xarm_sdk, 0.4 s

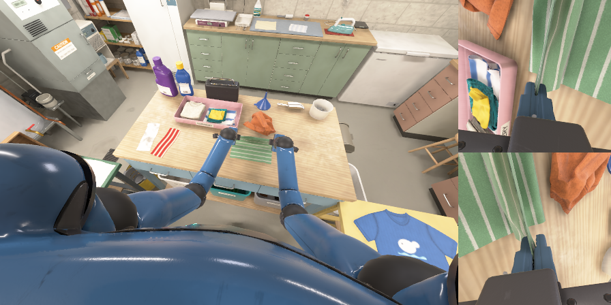R 681 -138 97, 61 4 -79, 80 -1 61, 6. L 678 106 96, 61 -5 -79, -79 2 -61, 2. Base. Camera 98 15 851, 52 11 -85, 21 -98 0
right.set_servo_cartesian([681.1, -138.4, 97.1, 142.7, -2.2, 91.1])
right.set_gripper_position(57)
left.set_servo_cartesian([677.7, 106.0, 96.5, -142.3, -1.6, -92.4])
left.set_gripper_position(18)
base.move(0.0, 0.0, 0.0)

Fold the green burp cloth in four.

right.set_servo_cartesian([657.9, -139.8, 70.8, 139.9, -2.4, 91.2])
right.set_gripper_position(2)
left.set_servo_cartesian([653.6, 105.8, 69.6, -139.5, -1.5, -92.4])
left.set_gripper_position(0)
base.move(-0.1, 0.0, 0.0)
